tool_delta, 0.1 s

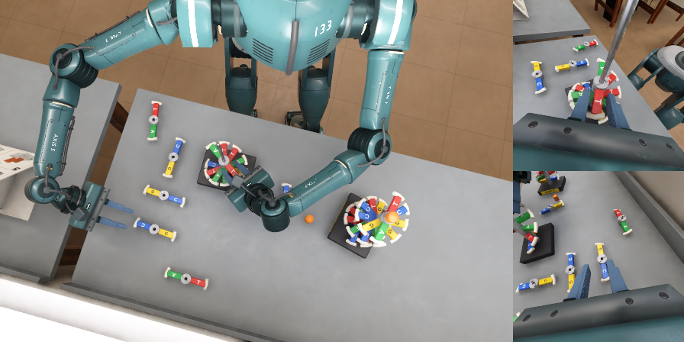R -335 996 80, 70 67 -25, -34 0 -94, 31. L -56 974 204, -51 60 62, 77 0 63, 30. Base. Camera 1110, 1 98 20, 100 -1 0

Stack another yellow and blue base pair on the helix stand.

R497500505500500500501 L499500475500498500500
